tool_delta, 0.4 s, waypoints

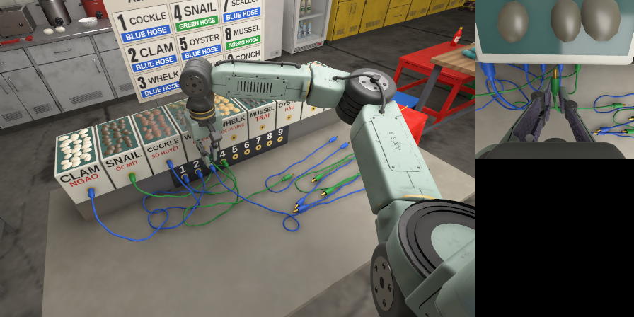R -112 479 553, -3 100 6, 88 0 47, 13. Base. Camera 608, -4 67 75, 100 6 0

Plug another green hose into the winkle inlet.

R523499502500499502487 B500500500
